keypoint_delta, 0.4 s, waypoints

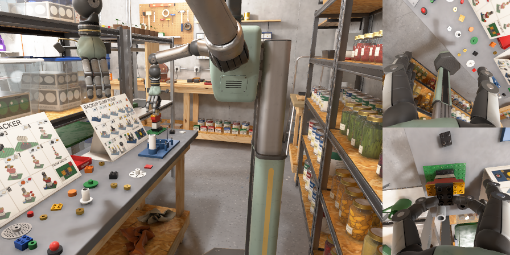R -225 349 1817, 0 100 -2, -30 -2 -95, 25, tips 0 -23 130, 23 78 145, 0 19 130, -23 78 145. L -281 105 833, 0 100 1, -47 0 88, 126, tips 0 76 145, 23 -74 147, 0 -74 147, -23 -74 147. Base. Camera 502, 0 25 97, 100 -1 0

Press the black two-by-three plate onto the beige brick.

R502514501499500487507501514t500512494i500500500m500481489r500500500 L499500500501501499501501499 B500500500
